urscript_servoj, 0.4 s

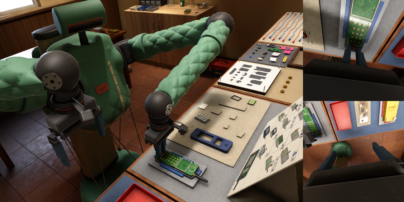R joints -1 117 22 123 -57 91 -142, 529 -438 260, 0 0 -100, 0 -100 0, 110. L joints 109 11 -102 109 -72 76 -89, 576 -187 38, -6 -1 -100, -5 -100 1, 16. Torso joints 493. Camera 954 -671 659, -53 65 -54, 81 57 -11
servoj([-0.0174, 2.0416, 0.3760, 2.1399, -0.9935, 1.5855, -2.4734]) # right
rq_move(0) # right
servoj([1.9011, 0.1890, -1.7728, 1.9019, -1.2534, 1.3286, -1.5504]) # left
rq_move(219) # left
set_torso([0.493])

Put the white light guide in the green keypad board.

servoj([1.9031, 0.1902, -1.7700, 1.9013, -1.2505, 1.3315, -1.5516]) # left
rq_move(192) # left
